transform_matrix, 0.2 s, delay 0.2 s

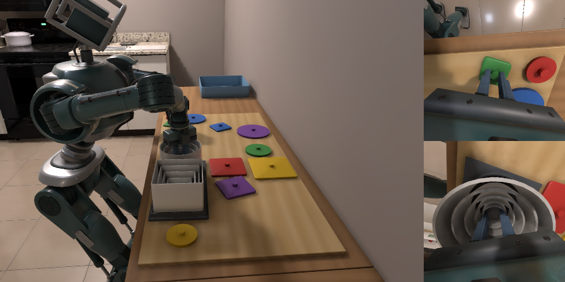R 332 -6 76, 0 0 -100, 76 65 0, 24. L 172 474 36, 0 0 -100, 9 100 0, 18. Base. Camera 570 -1016 625, -11 90 -42, 99 12 0
right matrix: -0.649 0.761 0.000 0.332 0.761 0.649 -0.002 -0.006 -0.001 -0.001 -1.000 0.076; gripper: 0.024
left matrix: -0.996 0.094 -0.003 0.172 0.094 0.996 -0.002 0.474 0.003 -0.002 -1.000 0.036; gripper: 0.018
base: 0.000 0.000 0.000

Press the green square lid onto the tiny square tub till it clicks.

right matrix: -0.649 0.761 0.001 0.331 0.761 0.649 -0.001 -0.005 -0.001 0.001 -1.000 0.069; gripper: 0.014
left matrix: -0.996 0.094 -0.002 0.172 0.094 0.996 -0.003 0.474 0.002 -0.003 -1.000 0.035; gripper: 0.008
